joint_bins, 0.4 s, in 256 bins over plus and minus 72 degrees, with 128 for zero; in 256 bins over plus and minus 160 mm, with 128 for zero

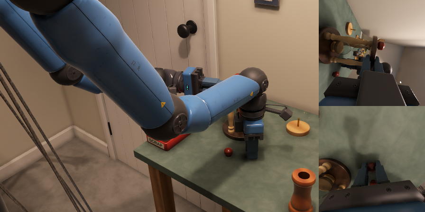R joints -8 22 62 0 -84 -130, 560 -148 17, 0 0 -100, -66 -75 0, 24. L joints -2 18 51 101 -64 -24, 609 4 146, 45 -89 0, 0 0 100, 13. Torso joints 787. Base. Camera -96 -718 718, 46 72 -52, 79 -60 -12

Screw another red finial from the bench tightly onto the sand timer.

127 121 156 127 115 116 1 128 128 128 128 128 128 1 128 128 128 128
